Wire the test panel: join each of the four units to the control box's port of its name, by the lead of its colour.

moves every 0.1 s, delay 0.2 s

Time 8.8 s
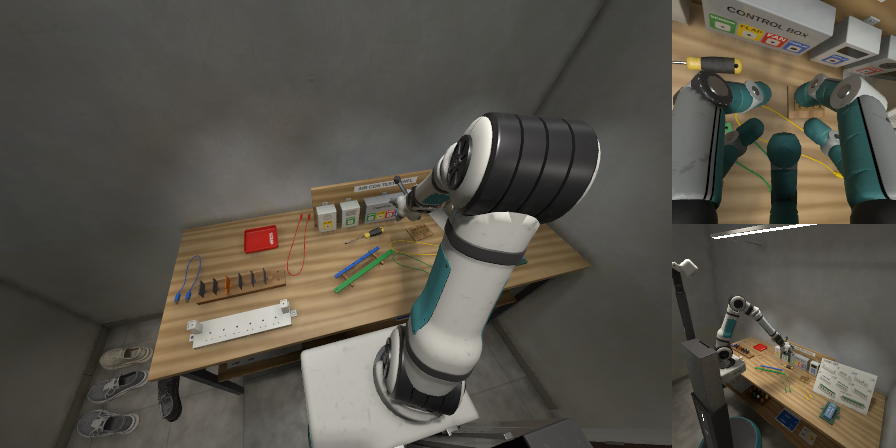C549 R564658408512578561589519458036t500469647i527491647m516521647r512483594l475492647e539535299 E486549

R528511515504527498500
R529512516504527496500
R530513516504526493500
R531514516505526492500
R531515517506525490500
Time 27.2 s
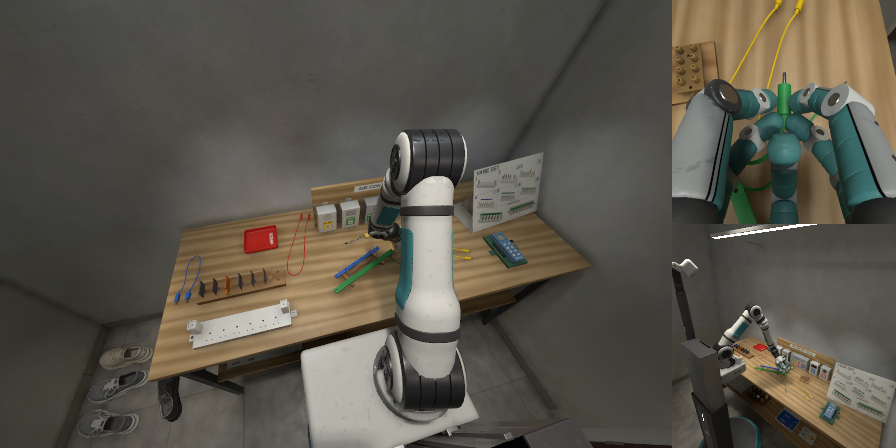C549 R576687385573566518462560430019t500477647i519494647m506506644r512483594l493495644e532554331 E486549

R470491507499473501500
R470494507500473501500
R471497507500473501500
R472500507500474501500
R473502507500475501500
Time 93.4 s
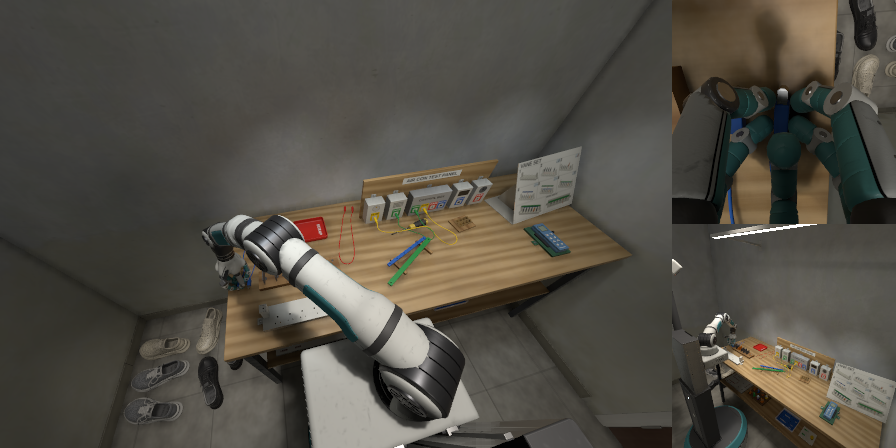C549 R398715362504598480429516569021t500475647i521493647m506508643r512483594l485495646e464598322 E486549

Rt500504498m490491491
Rt500505498l510506494
Rt500506497m491492492
Rt500506497
hold
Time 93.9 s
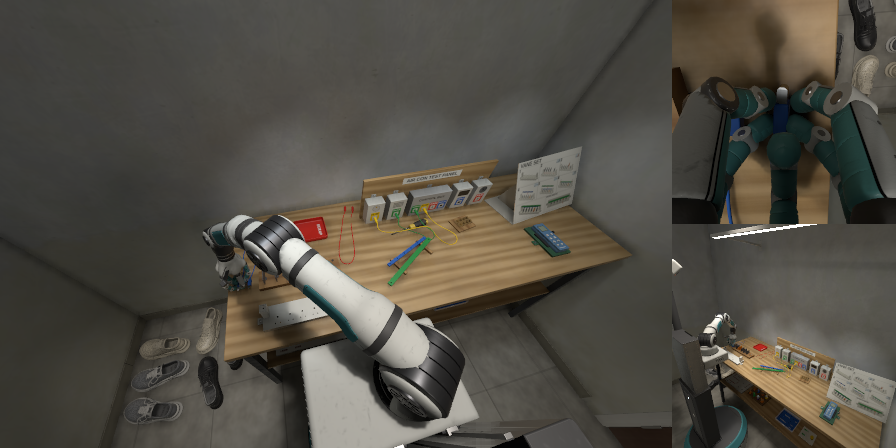C549 R398715361503598480430517569020t500476646i521493647m506506642r512483594l487494645e464598322 E486549

hold
R501487499
R501474499500501501500
R502461500500506501500
R503454500499512501500
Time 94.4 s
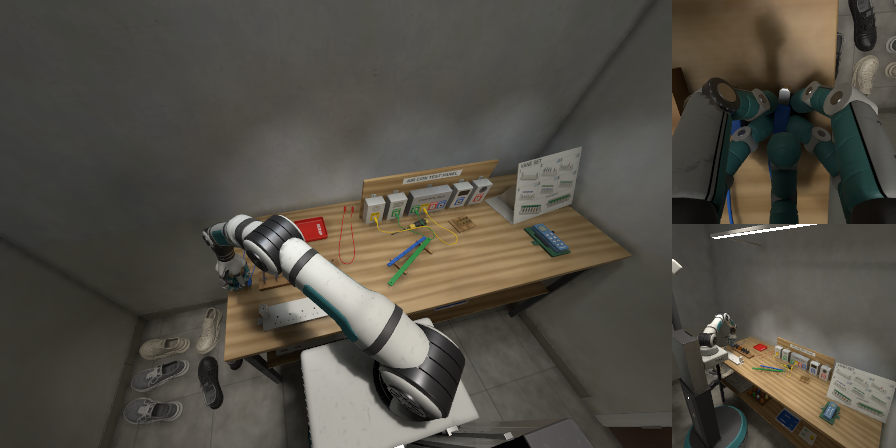C549 R398714361503598480430517569019t500478645i521494647m506506642r512483594l487494645e465596322 E486549

R503448500499519501500
R504446500499524501500
R504448501499526502500
R504452501498527502500
R504456500498527502500
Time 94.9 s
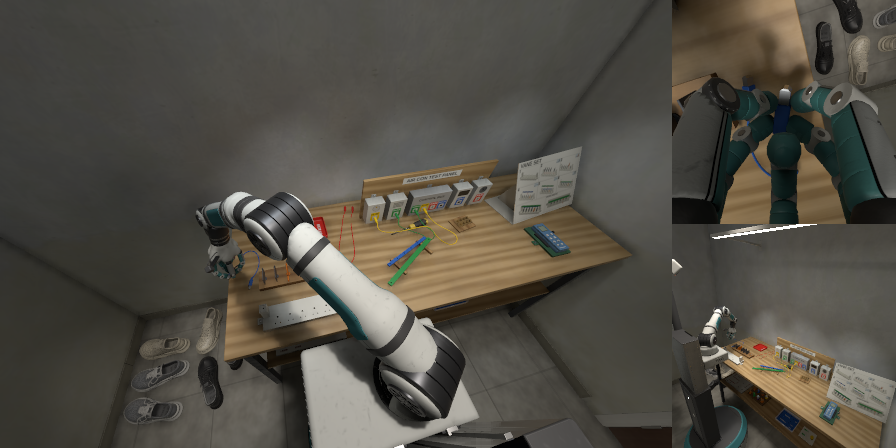C549 R398689362496598480450516585019t500478645i521494647m506506642r512483594l487494645e472578319 E486549

R503458500499527502500
R504459500499527502500
R504460500498527502500
R504462501498527501500
R504462501499526501500
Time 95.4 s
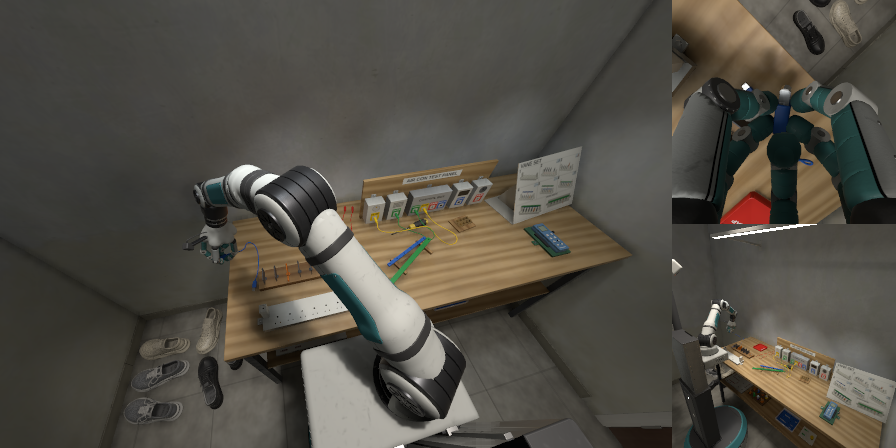C549 R399666362482597483497517599019t500478645i521494647m506506642r512483594l487494645e482561314 E486549

R504462500499526502500
R504462499499527502500
R505463499499527502500
R505463499499527502500
R507462499499527502500
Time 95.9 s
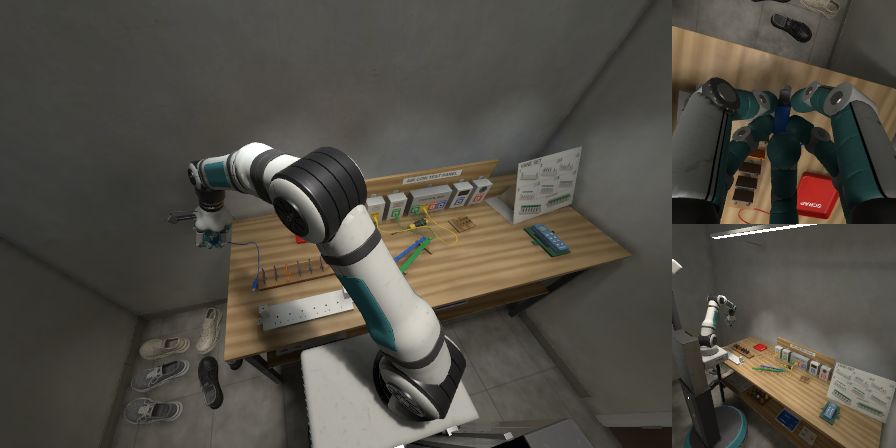C549 R400645363472596493545520587019t500478645i521494647m506506642r512483594l487494645e491549306 E486549

R508461498499526501500
R510462497499526501500
R511462497499526502500
R513461496499526502500
R516460495499525502500
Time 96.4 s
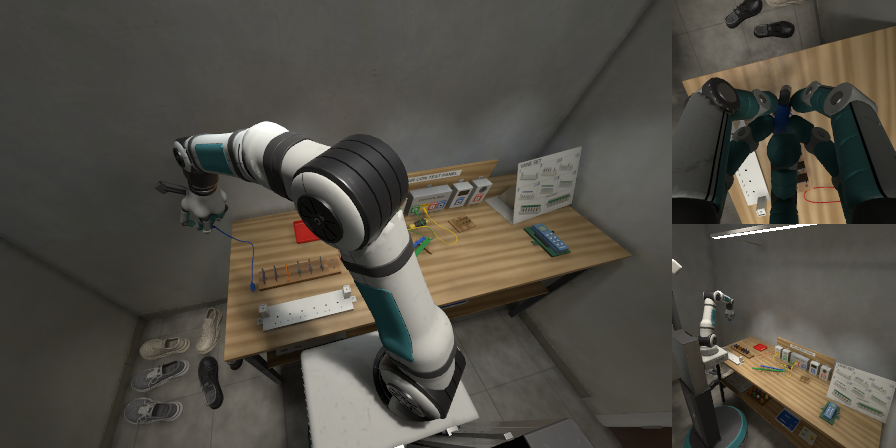C549 R403625363469595506580523555018t500478645i521494647m506506642r512483594l487494645e500541297 E486549

R519460493499524501500
R522461493499523501500
R522465493499519501500
R520470493499515501500
R517476494500511500500
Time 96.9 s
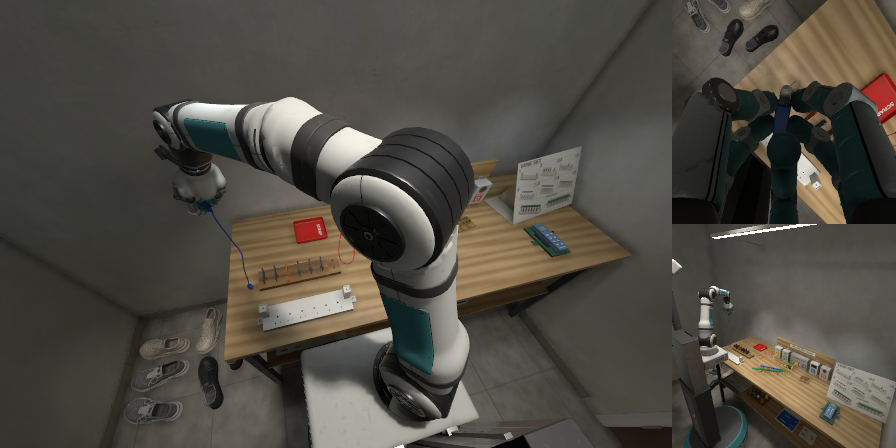C548 R412605361471594518596527513018t500478645i521494647m506507642r512483594l487494645e511534288 E486549

R514482495500508500500
R509490497
R504496498
R501499499500501500500
hold
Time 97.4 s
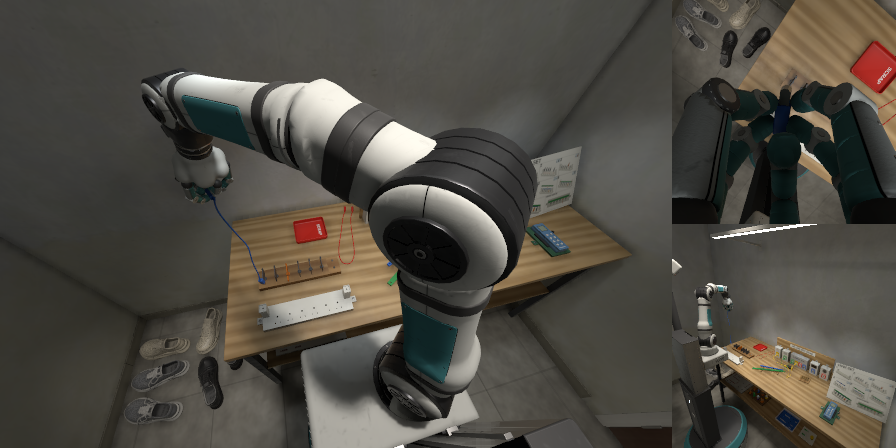C548 R420593359474594523596528495018t500478645i521494647m506507642r512483594l487494645e517532283 E486549

hold
hold
hold
hold
hold
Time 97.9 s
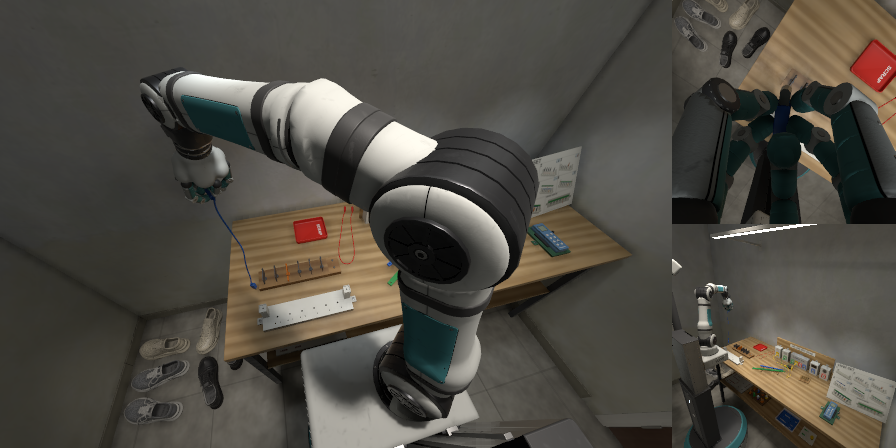C548 R419593359474594523596528494018t500478645i521494647m506507642r512483594l487494645e517532282 E486549

hold
hold
hold
hold
hold
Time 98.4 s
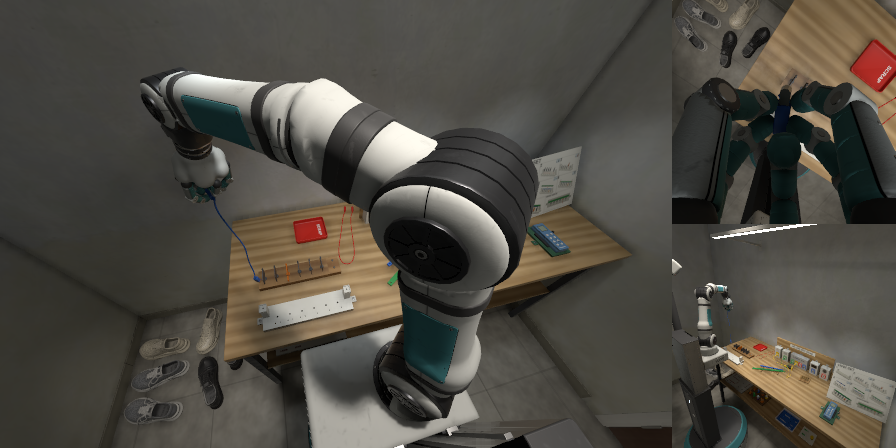C548 R419593359474594523596528494018t500478645i521494647m506507642r512483594l487494645e517532282 E486549

hold
hold
hold
hold
hold
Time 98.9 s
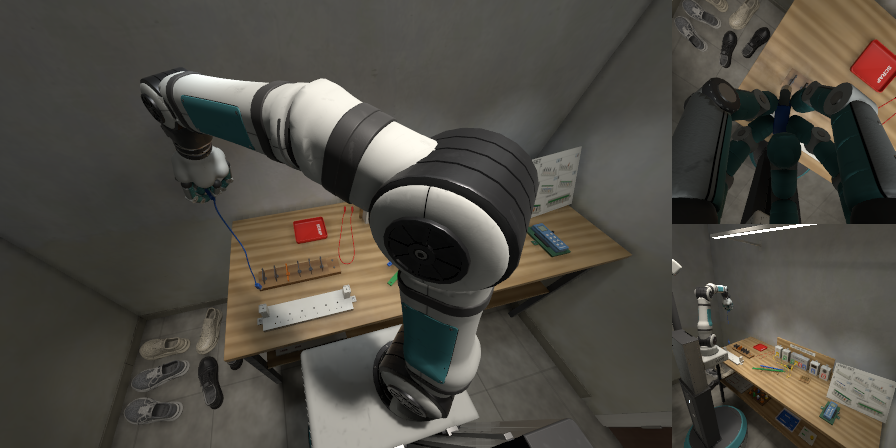C548 R419593359474594523596528494018t500478645i521494647m506507642r512483594l487494645e517532282 E486549

hold
hold
hold
hold
hold
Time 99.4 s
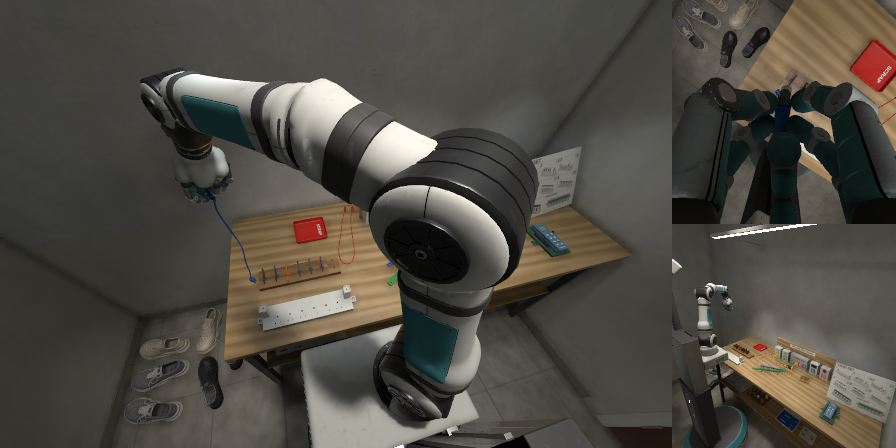C548 R419593359474594523596528494018t500478645i521494647m506507642r512483594l487494645e517532282 E486549

hold
hold
hold
hold
hold
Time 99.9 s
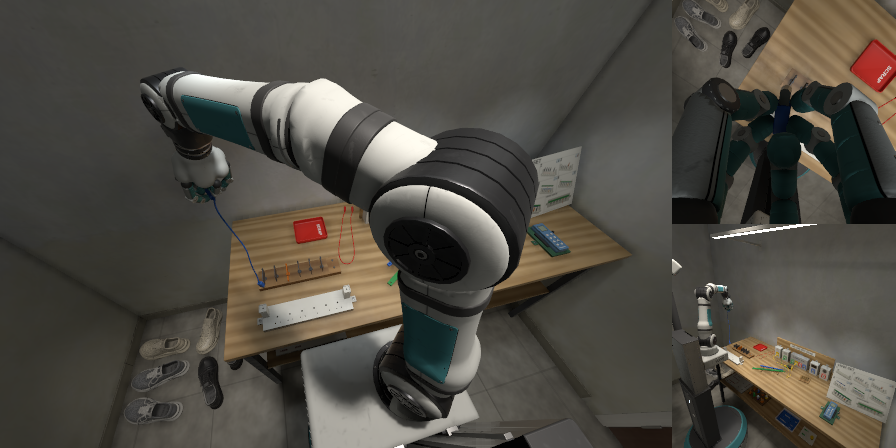C548 R419593359474594523596528494018t500478645i521494647m506507642r512483594l487494645e517532282 E486549

hold
hold
hold
hold
hold
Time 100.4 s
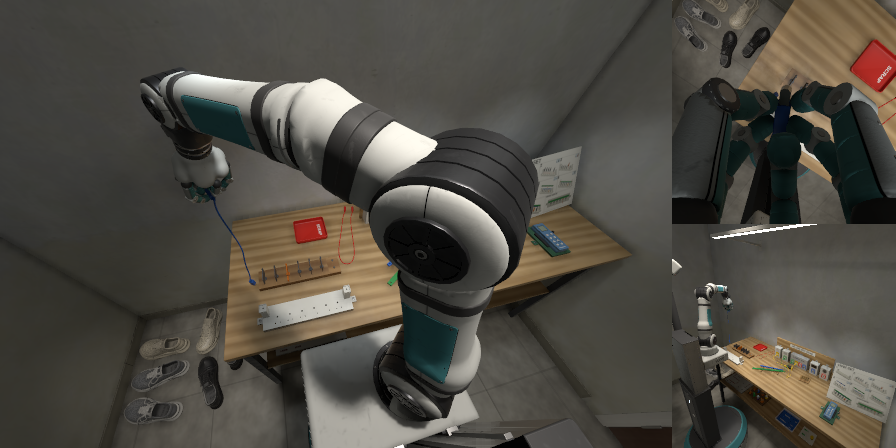C548 R419593359474594523596528494018t500478645i521494647m506507642r512483594l487494645e517532282 E486549

hold
hold
hold
hold
hold
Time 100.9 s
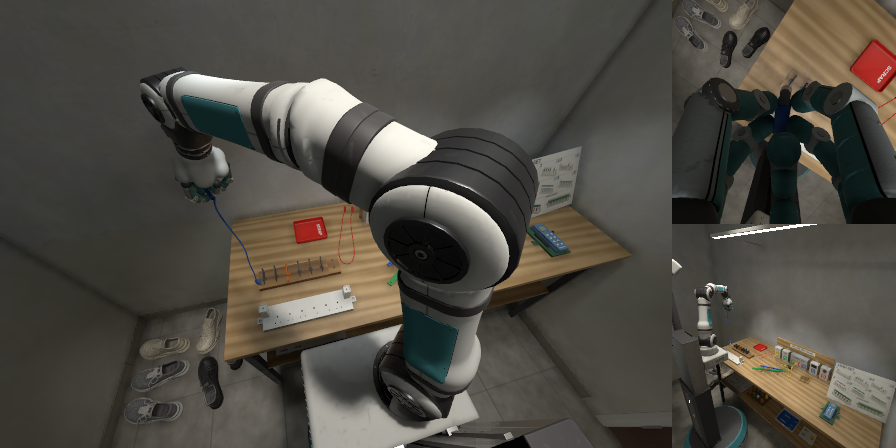C548 R419593359474594523596528494018t500478645i521494647m506507642r512483594l487494645e517532282 E486549

hold
hold
hold
hold
hold
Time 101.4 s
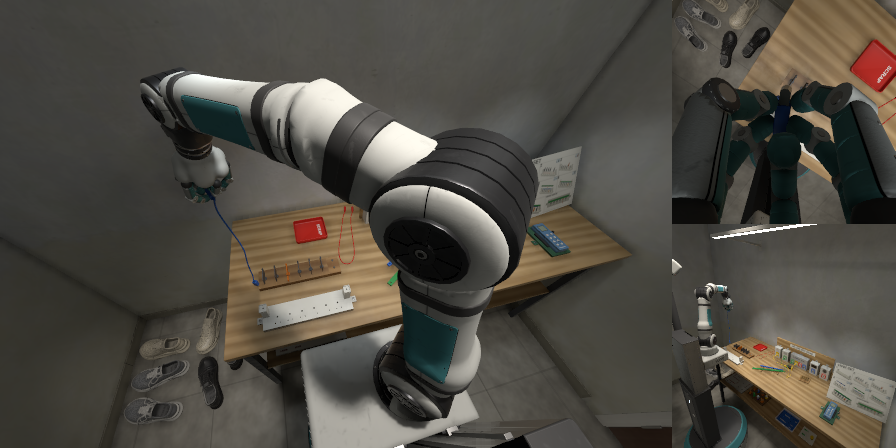C548 R419593359474594523596528494018t500478645i521494647m506507642r512483594l487494645e517532282 E486549

hold
hold
hold
hold
hold
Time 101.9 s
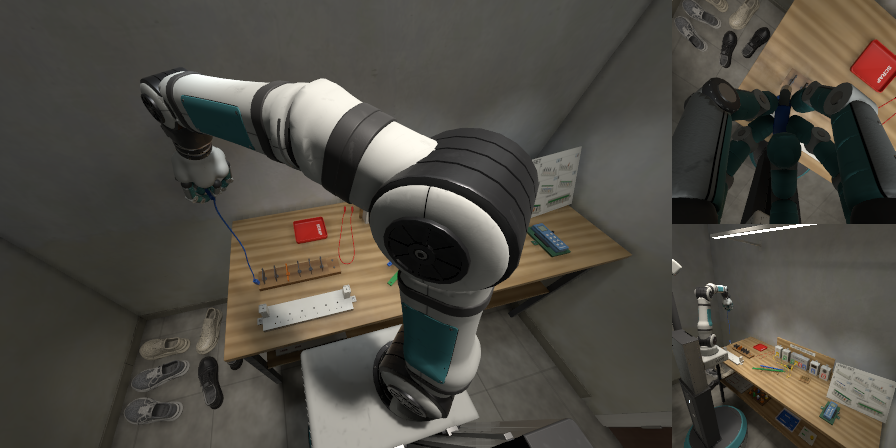C548 R419593359474594523596528494018t500478645i521494647m506507642r512483594l487494645e517532282 E486549

hold
hold
hold
hold
hold
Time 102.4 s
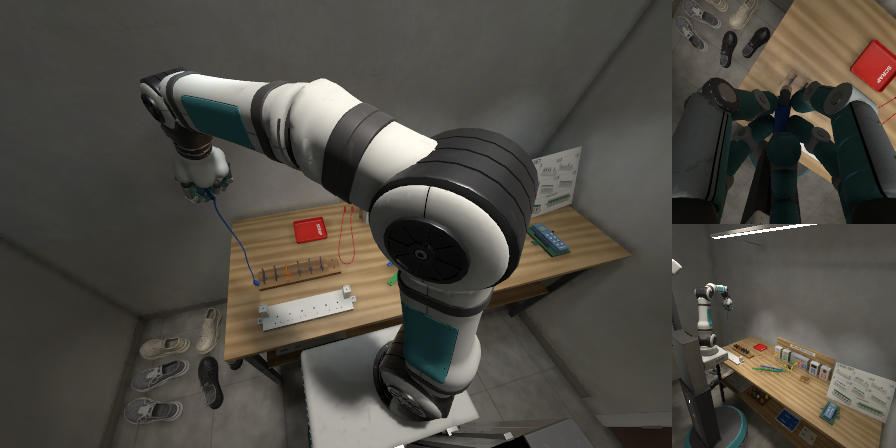C548 R419593359474594523596528494018t500478645i521494647m506507642r512483594l487494645e517532282 E486549

B500498500
B500491500
B500480500
B500469500
B500460501
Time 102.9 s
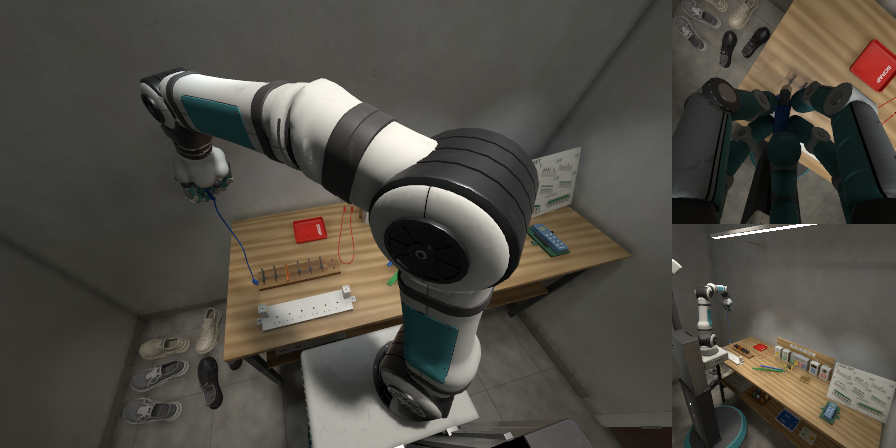C548 R420594359474594523596528494018t500478645i521494647m506507642r512483594l487494645e518532283 E486549

B500453501
B500446500
B500440500
B500436501
B501433501
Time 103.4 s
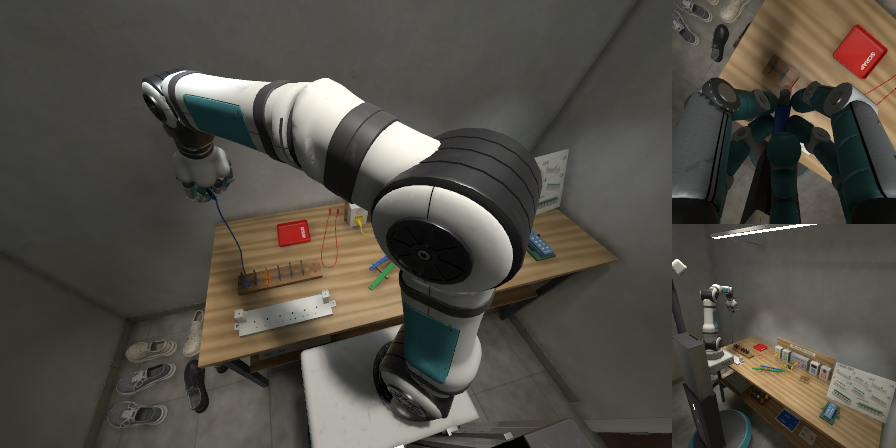C548 R420593359474594523596528494018t500478645i521494647m506507642r512483594l487494645e518532282 E486549

B501432501
B500432501
B500433500
B500436500
B500441501
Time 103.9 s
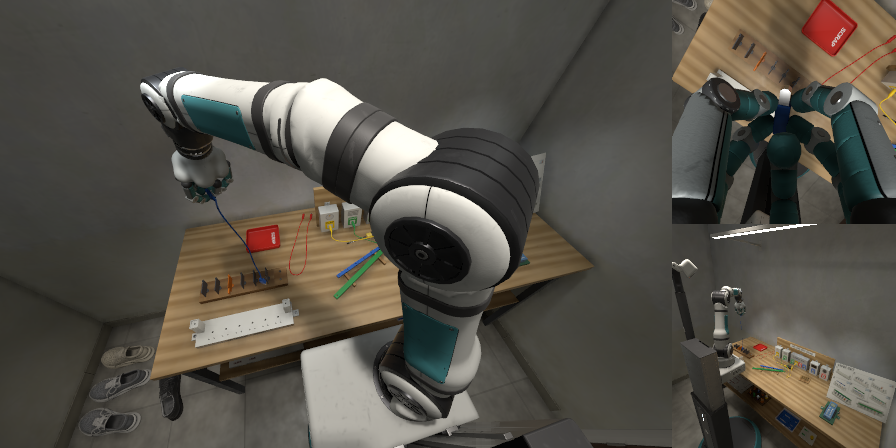C549 R420593359474594523596528494018t500478645i521494647m506507642r512483594l487494645e517532282 E486549

B500447501
B500454500
B500462500
B500471500
B500481500
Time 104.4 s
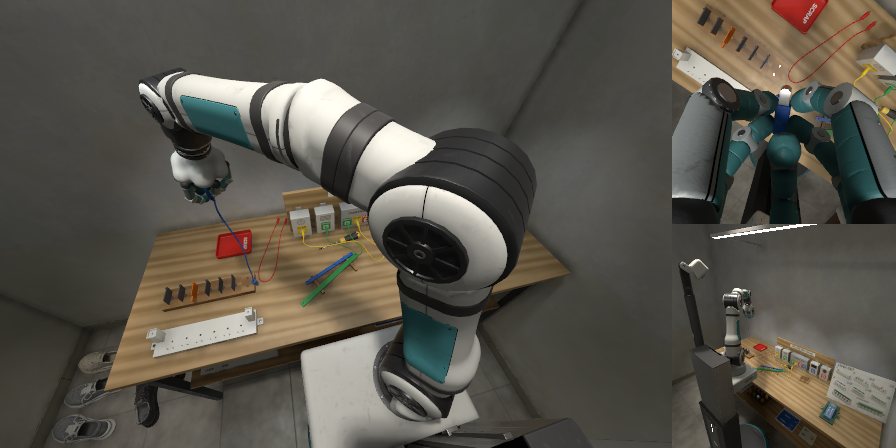C549 R419593359474594523596528494018t500478645i521494647m506507642r512483594l487494645e516532282 E486549

B500491500
hold
hold
hold
hold
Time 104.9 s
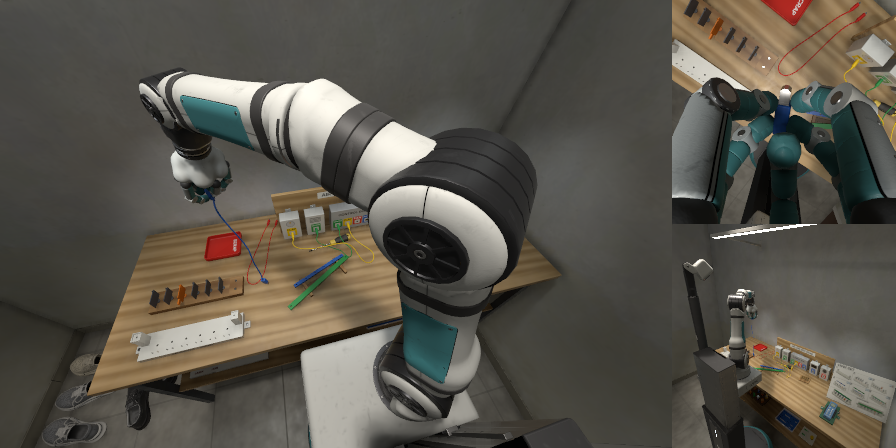C548 R419593359474594523596528494018t500478645i521494647m506507642r512483594l487494645e516532282 E486549

hold
hold
hold
hold
hold
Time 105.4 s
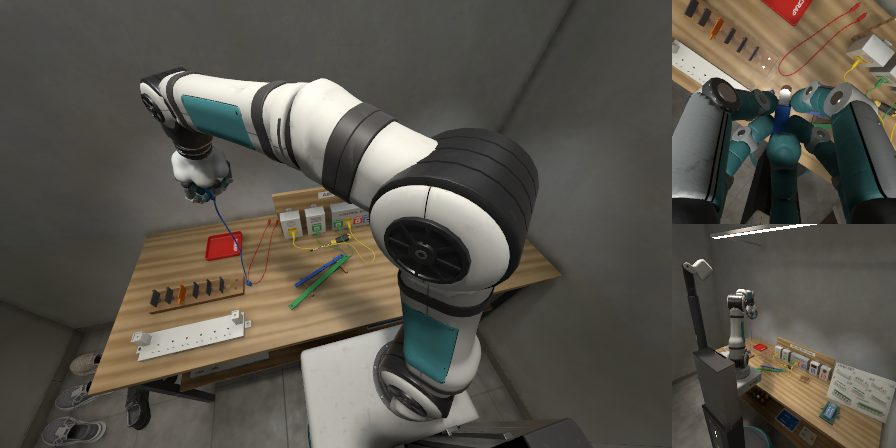C548 R420593359474594523596528494018t500478645i521494647m506507642r512483594l487494645e517532282 E486549

hold
hold
hold
R514499502500501500500
R526500504500502500500
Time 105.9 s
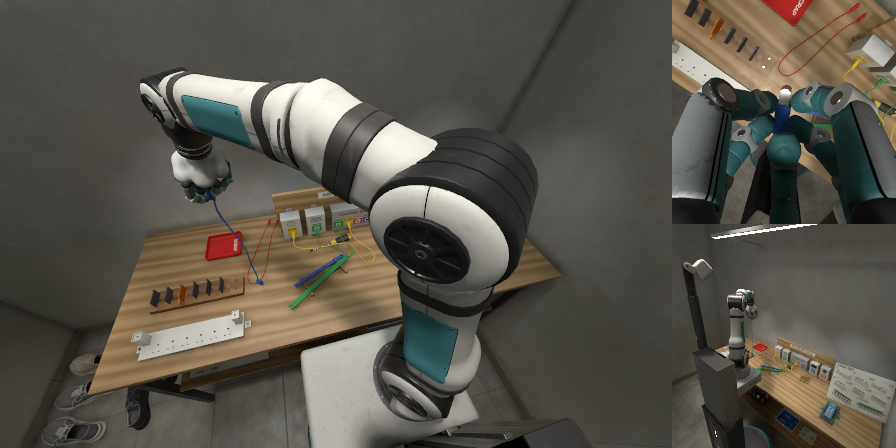C548 R419593359474594523596528494018t500478645i521494647m506507642r512483594l487494645e517532282 E486549

R538500507500503500500
R546501509499504500500
R551501510499505500500
R553501510499505499500
R553501510499506499500
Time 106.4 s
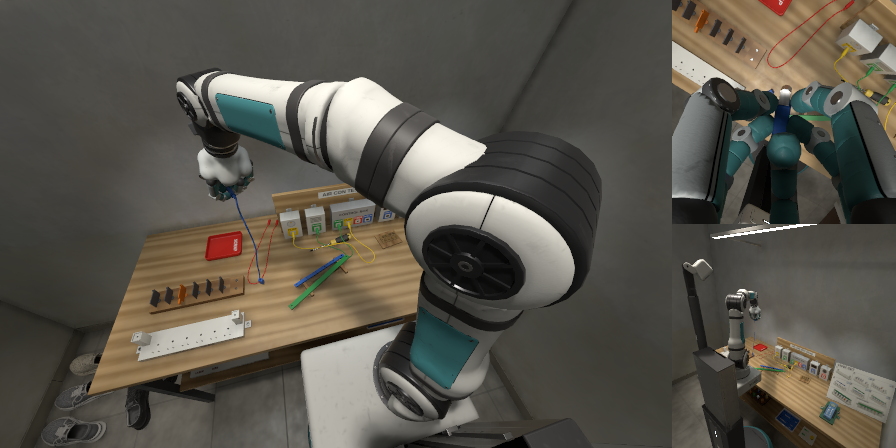C548 R434594362475594524595528489018t500478645i521494647m506507642r512483594l487494645e525531278 E486549

R554502511499507499500
R554502511499508498500
R554502510499508498500
R554502510499508499500
R554502511499508499500
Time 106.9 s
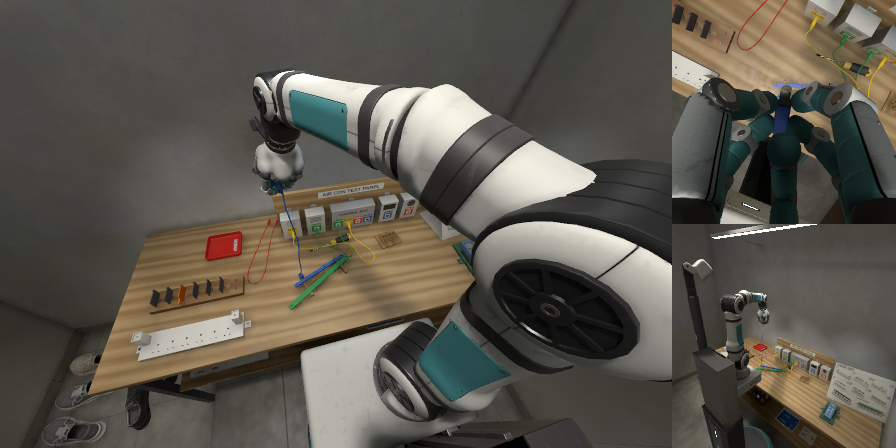C548 R462595367479595525594527478018t500478645i521494647m506507642r512483594l487494645e534530269 E486549

R554504511499508498500
R554506510498508498500
R553508509498509499500
R553511509499509499500
R551516508499508498500
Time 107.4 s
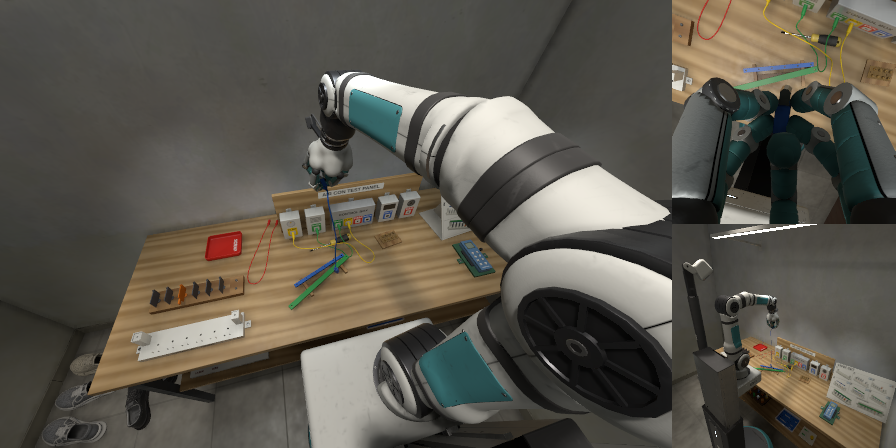C548 R491598373484596525590525463018t500478645i521494647m506507642r512483594l487494645e535530262 E486549

R549521506499508498500
R547527504499508499500
R544531502499507499500
R542534501499507498500
R541536500499507498500
